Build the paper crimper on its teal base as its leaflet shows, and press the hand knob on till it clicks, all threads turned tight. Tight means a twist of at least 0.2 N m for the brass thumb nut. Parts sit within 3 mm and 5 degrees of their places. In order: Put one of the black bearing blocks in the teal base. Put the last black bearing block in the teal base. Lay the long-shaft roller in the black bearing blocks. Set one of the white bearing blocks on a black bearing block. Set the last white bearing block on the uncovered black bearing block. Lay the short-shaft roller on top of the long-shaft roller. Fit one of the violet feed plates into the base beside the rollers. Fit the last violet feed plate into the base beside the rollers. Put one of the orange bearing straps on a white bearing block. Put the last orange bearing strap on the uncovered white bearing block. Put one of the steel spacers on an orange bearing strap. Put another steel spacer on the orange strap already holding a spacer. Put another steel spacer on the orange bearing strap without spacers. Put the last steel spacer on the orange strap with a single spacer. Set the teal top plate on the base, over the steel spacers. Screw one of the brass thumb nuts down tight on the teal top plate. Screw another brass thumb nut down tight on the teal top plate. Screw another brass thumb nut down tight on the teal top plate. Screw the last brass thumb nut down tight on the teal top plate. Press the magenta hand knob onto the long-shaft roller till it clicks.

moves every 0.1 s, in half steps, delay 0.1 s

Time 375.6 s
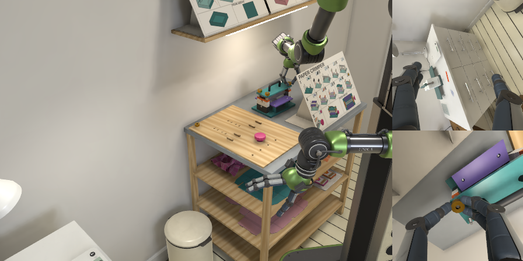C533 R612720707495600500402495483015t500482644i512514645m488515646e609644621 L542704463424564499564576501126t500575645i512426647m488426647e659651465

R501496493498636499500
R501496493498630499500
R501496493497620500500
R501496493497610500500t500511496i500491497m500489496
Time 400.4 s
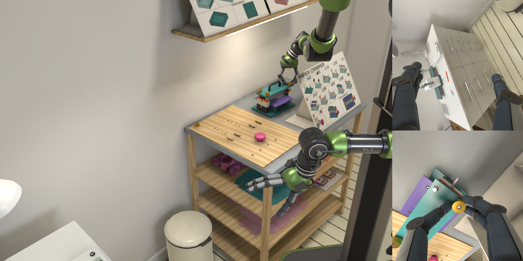C533 R612720707504600500599496489020t500481645i512517647m488518647e619644622 L542704463424564499564576501126t500575645i512426647m488426647e659651465

R500502497500506500500t500507497i500493497m500492497
R500502497500512500500t500518491i500484493m500483493
R500502497500520500500t500527485i500475489m500475489
R500500497500530500500t500527485i500476489m500474489
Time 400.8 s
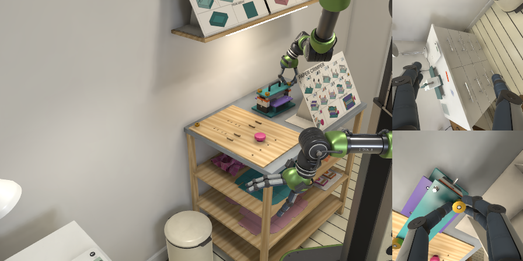C533 R612720707504600500599496488017t500483645i512516647m488518647e619645621 L542704463424564499564576501126t500575645i512426647m488426647e659651465

R500498497500538500500
R500498497500542500500
R500498497500544500500
R500498497500544500500
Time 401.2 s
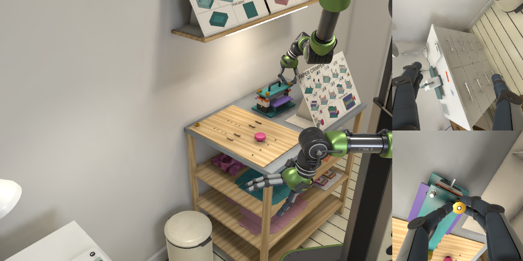C533 R612720708504600499596496471013t500485644i512514646m488517646e619646618 L542704463424564499564576501126t500575645i512426647m488426647e659651465

R500498497500546500500
R500498497502546501500
R500498497502546501500
R498498496502546501500
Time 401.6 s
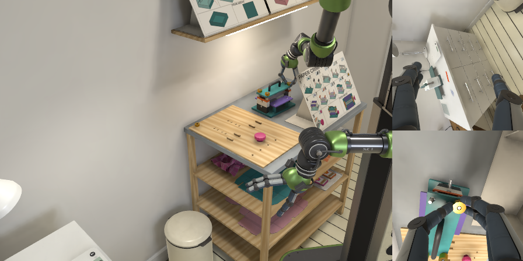C533 R612720708504600497583495445013t500485644i512514646m488517646e618648615 L542704463424564499564576501126t500575645i512426647m488426647e659651465

R498498496500546500500
R497498497500546500500
R497498497500544500500
R497498497502544501500
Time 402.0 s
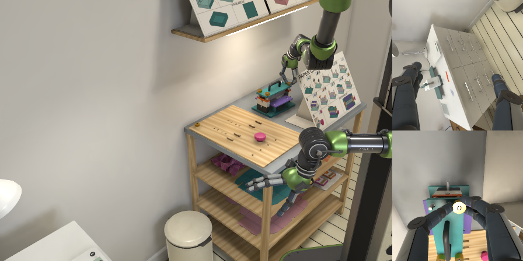C533 R612720708503600496566495425013t500485644i512514646m488517646e617650611 L542704463424564499564576501126t500575645i512426647m488426647e659651465

R497498497502546501500
R497498497503546500500
R497498497501546498500
R497498497500546500500
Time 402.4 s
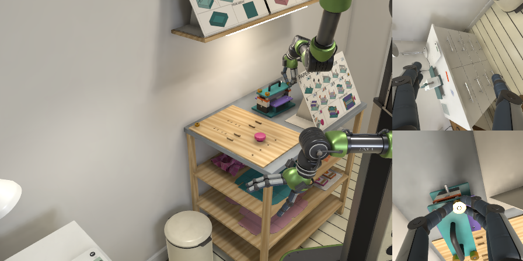C533 R612720708502600496545496411013t500485644i512514646m488517646e616651609 L542704463424564499564577501126t500575645i512426647m488426647e659651465

R497498497502544501500
R496498499502534501500
R496498499t500525487m500474488
hold
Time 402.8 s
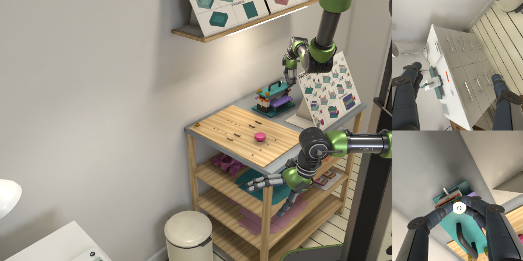C533 R613720708501600496522496403013t500485644i512514646m488517646e615651607 L542704463424564499564577501126t500575645i512426647m488426647e659651465

R496498499500504500500
hold
hold
hold
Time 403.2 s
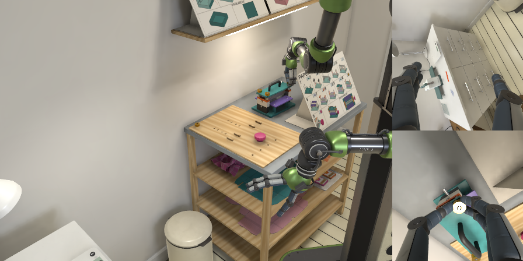C533 R613720708501600495518495402013t500485644i512514646m488517646e615651607 L542704463424564499564577501126t500575645i512426647m488426647e659651465

R496496499502486501500t500517492i500485494m500482493
R497494497502466501500t500504499i500496499m500496499
R495494496500430500500t500499500i500501500m500501500
R495494496500400500500t500498500i500502500m500503500
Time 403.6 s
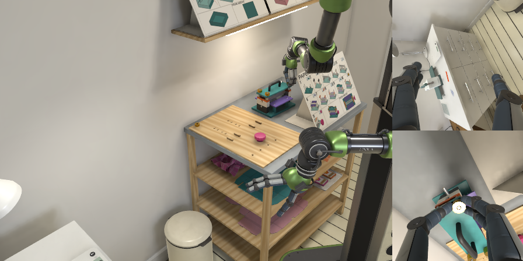C533 R613720708501600496525496403015t500484644i512514646m488517647e615651608 L542704463424564499564577501126t500575645i512426647m488426647e659651465

R495494496500378500500t500498500i500503500m500504500
R497496497502370501500t500498500i500503500m500504500
R498496499500368503500t500499499i500502499
R498496499500374503500m500501500
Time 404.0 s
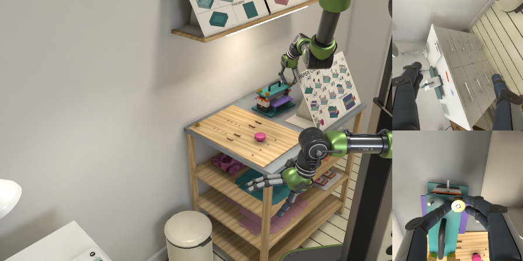C533 R612720707505600497583494444023t500480645i512518647m488521647e617649613 L542704463424564499564576501126t500575645i512426647m488426647e659651465

R500498500500410503500t500499500i500503500
R500502500500450503500t500498501
hold
Rt500498501i500502500
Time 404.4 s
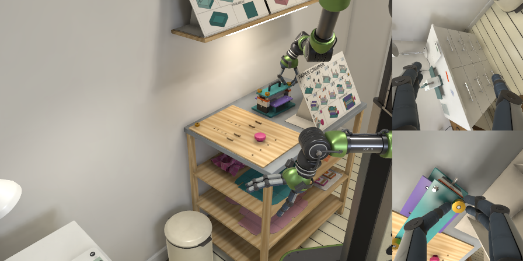C533 R612720707505600500599495489025t500479644i512521646m488522647e619645621 L542704463424564499564576501126t500575645i512426647m488426647e659651465

Rt500498501
Rt500497501
hold
Rt500497501
R500500497t500503501i500496500m500495500
R498500496500502500500
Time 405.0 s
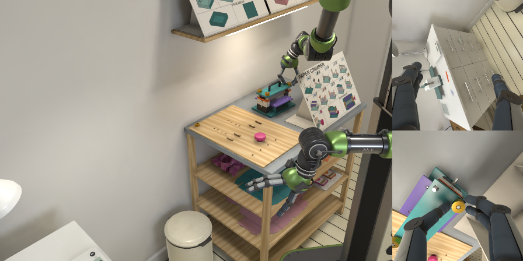C533 R612720707504600500599496490027t500478645i512522646m488522647e619644622 L542704463424564499564576501126t500575645i512426647m488426647e659651465

R500502494t500504500i500496500m500495500
Rt500505500i500495500m500495500
R501502496500504500500t500505500m500499500
R503502497500506500500t500499500i500499500m500498499
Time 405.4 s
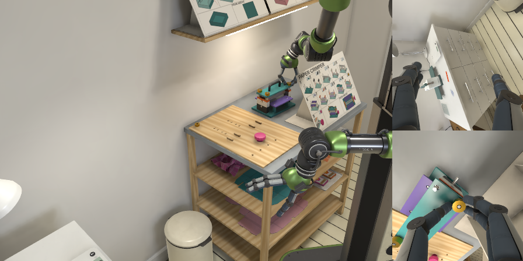C533 R612720707504600500599496489019t500482645i512518647m488518647e619644622 L542704463424564499564576501126t500575645i512426647m488426647e659651465

R503502497500512500500t500511496i500492497m500490496
R501502498498520499500t500521489i500483493m500481492
R501502498498528499500t500530483i500477489m500475489
R501500498501538498500m500477490
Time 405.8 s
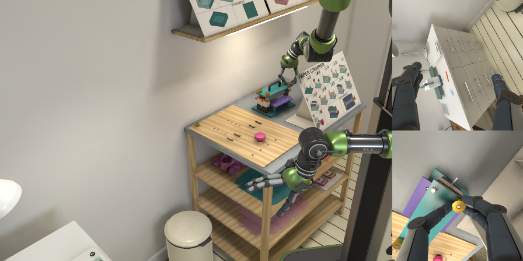C533 R612720707504600499599496484015t500483645i512516646m488516646e619645621 L542704463424564499564576501126t500575645i512426647m488426647e659651465

R501498498501544498500t500527485
R501498498500548500500t500526486
R501498498500548500500
R501498498502548501500
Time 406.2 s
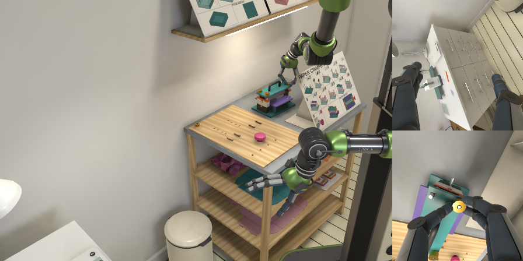C533 R612720707504600498591495458013t500485644i512516645m488515646e619647617 L542704463424564499564576501126t500575645i512426647m488426647e659651465

R501498498502548501500
R503498497502548501500
R503498497501548498500
R501498498501548498500
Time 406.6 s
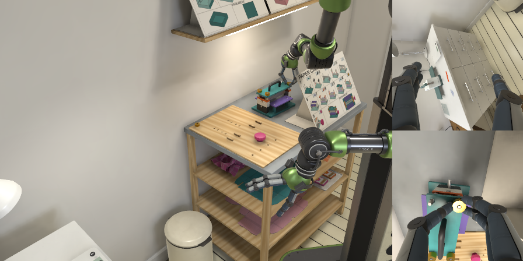C533 R612720707503600497578496438013t500485644i512516645m488515646e618649613 L542704463424564499564576501126t500575645i512426647m488426647e659651465

R501498498501548498500
R501498498500548500500
R501498498502540501500
hold
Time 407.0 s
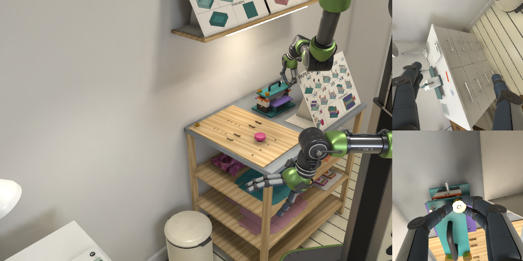C533 R612720708502600496555495417013t500485644i512516645m488515646e617650610 L542704463424564499564576501126t500575645i512426647m488426647e659651465

hold
R500498497500504500500
hold
hold
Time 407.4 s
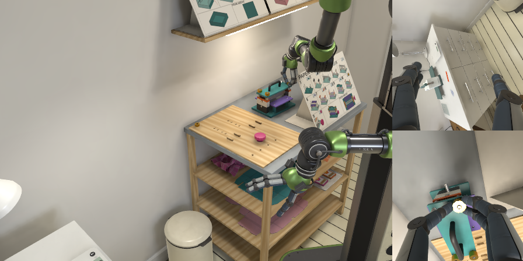C533 R612720708502600496549496413013t500485644i512516645m488515646e616651609 L542704463424564499564576501126t500575645i512426647m488426647e659651465

hold
R500496497500486500500t500520491i500483494m500482493
R501494496500464500500t500507497i500494498m500494498
R501494496500428500500t500499500i500501500m500501500
R501494496500394500500t500498500i500502500m500502500
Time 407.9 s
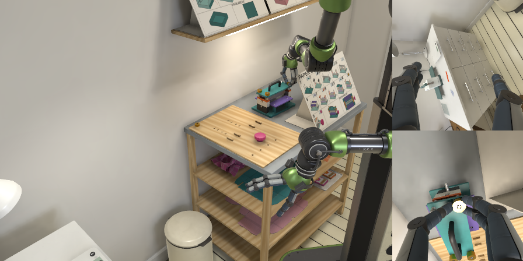C533 R612720708502600496555495417014t500484644i512516646m488515646e616650610 L542704463424564499564576501126t500575645i512426647m488426647e659651465

R498494496502372501500t500498500i500503500m500504500
R498496496502370501500i500503500
R500498497500404503500i500502500m500503500
R500502500t500500499
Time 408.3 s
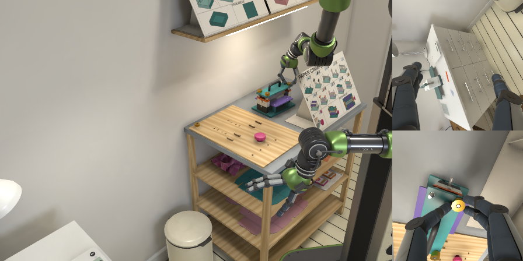C533 R612720707505600498591495458020t500481644i512518646m488518646e619647617 L542704463424564499564576501126t500575645i512426647m488426647e659651465

hold
hold
R500498497500498500500
hold
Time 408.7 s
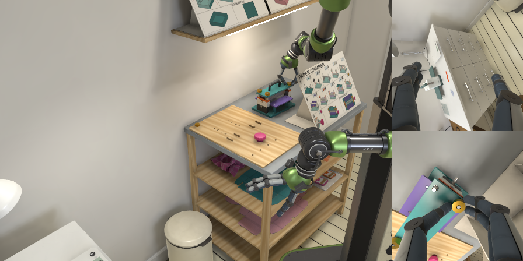C533 R612720707504600499599496489022t500481643i512520646m488520646e619644622 L542704463424564499564576501126t500575645i512426647m488426647e659651465

Rt500500501m500501500
Rt500498501i500501500m500502500
Rt500497501i500502500
Rt500497501
R500500500t500497501
hold
Rt500497501
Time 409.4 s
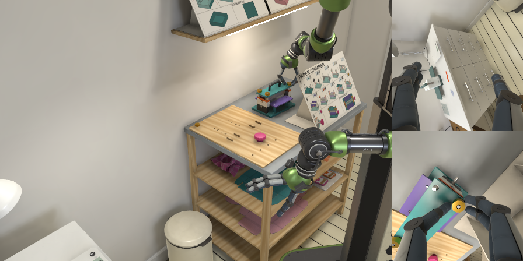C533 R612720707504600499599496490026t500479644i512522646m488522646e619644622 L542704463424564499564576501126t500575645i512426647m488426647e659651465

hold
Rt500497502
hold
Rt500497502
Rt500503501i500496501m500496501
R500502497t500504500m500496500
R501502496500502500500t500505500i500496500m500495500
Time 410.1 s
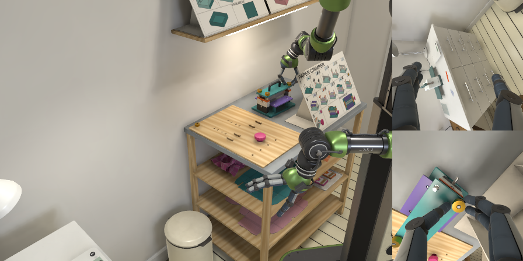C533 R612720707504600499599496490024t500479646i512520647m488520647e619644622 L542704463424564499564576501126t500575645i512426647m488426647e659651465

Rt500506500i500494500m500494500
R503502497500504500500t500505500i500497500m500499500
R503502497500506500500t500505498i500496498m500496498
R503502497500512500500t500517492i500487494m500487494
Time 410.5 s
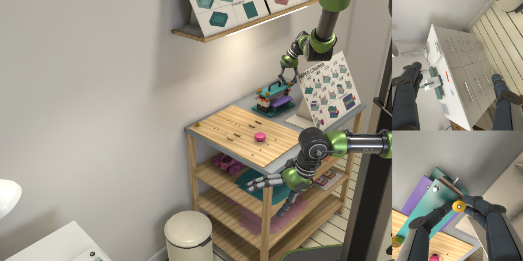C533 R611720707504600499599496489018t500483646i512518647m488518647e619644622 L542704463424564499564576501126t500575645i512426647m488426647e659651465

R503502497500518500500t500527485i500479490m500478490
R501500498501528498500t500529483i500477489m500477489
R503500497501538498500i500478490m500477490
R503498497501544498500t500527485
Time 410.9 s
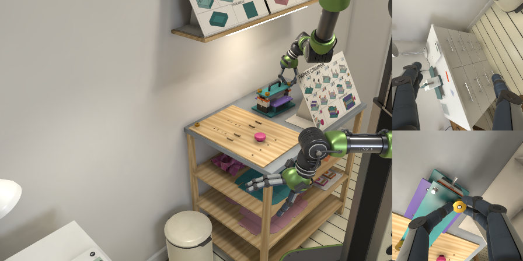C533 R611720707504600499598496480013t500486644i512516646m488516646e619645620 L542704463424564499564576501126t500575645i512426647m488426647e659651465

R504498498500548500500
R504498498500548500500
R503498497500548500500
R503498497500548500500
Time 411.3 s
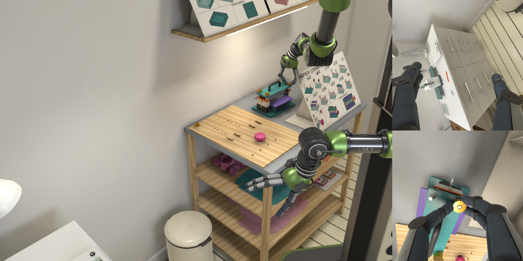C533 R611720708504600498588496453013t500486644i512516645m488516646e618647616 L542704463424564499564576501126t500575645i512426647m488426647e659651465

R503498497500550500500
R503498497500550500500
R503498497500550500500
R503498497502550501500
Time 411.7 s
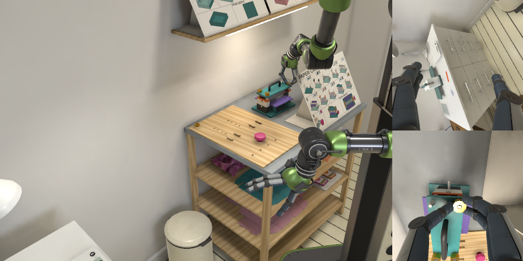C533 R612720708503600497571496430013t500486644i512516645m488516646e617649612 L542704463424564499564576501126t500575645i512426647m488426647e659651465

R503498497503550500500
R503498497501540498500
R503498497500526500500
R503498497500512500500
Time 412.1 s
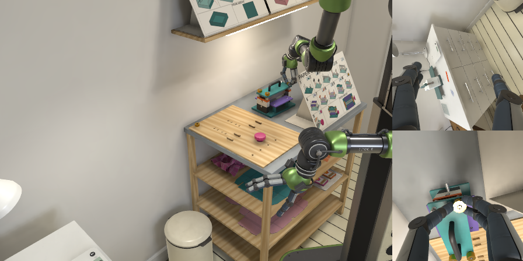C533 R612720708502600496552496414013t500486644i512516645m488516646e616651609 L542704463424564499564576501126t500575645i512426647m488426647e659651465

hold
R501498496
hold
R501498496500498500500t500520490i500483493m500482493
R501496496500486500500t500507497i500494498m500494498
